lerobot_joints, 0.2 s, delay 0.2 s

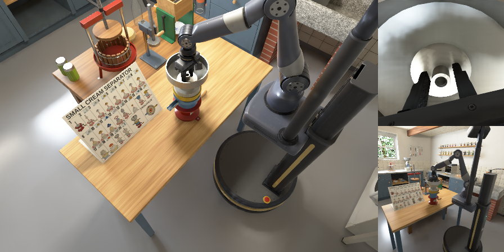R joints -32 31 86 0 62 33, 442 241 278, 0 1 -100, 1 100 1, 38. Torso joints 581. Base. Camera -66 838 1155, 33 -39 -86, -76 -65 1
{"j1.pos": -32.1, "j2.pos": 31.5, "j3.pos": 85.8, "j4.pos": 0.3, "j5.pos": 62.4, "j6.pos": 32.8, "grip.pos": 34, "t1.pos": 581.0, "forward.pos": 0.0, "left.pos": 0.0, "turn_left.pos": 0.0}

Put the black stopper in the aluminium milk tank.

{"j1.pos": -32.1, "j2.pos": 29.4, "j3.pos": 83.9, "j4.pos": 0.4, "j5.pos": 66.3, "j6.pos": 32.8, "grip.pos": 34, "t1.pos": 581.0, "forward.pos": 0.0, "left.pos": 0.1, "turn_left.pos": 0.0}
